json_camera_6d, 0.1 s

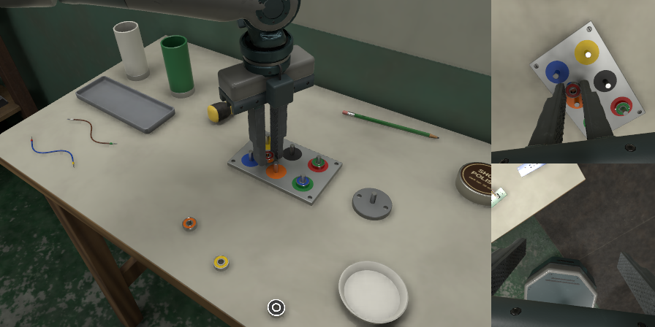R 304 263 106, 5 71 70, 23 67 -70, 128. L 37 -18 670, 5 71 70, 88 -37 31, 21. Camera 1293, -5 -71 -70
{"right": {"position": [0.304, 0.263, 0.106], "rotation": [0.972, -0.195, 0.131, 0.230, 0.673, -0.703], "gripper": 0.128}, "left": {"position": [0.037, -0.018, 0.670], "rotation": [-0.476, -0.600, 0.643, 0.878, -0.366, 0.308], "gripper": 0.021}}

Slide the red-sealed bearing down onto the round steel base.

{"right": {"position": [0.304, 0.263, 0.106], "rotation": [0.972, -0.196, 0.130, 0.230, 0.674, -0.702], "gripper": 0.128}, "left": {"position": [0.044, -0.027, 0.653], "rotation": [-0.476, -0.600, 0.643, 0.878, -0.366, 0.309], "gripper": 0.000}}
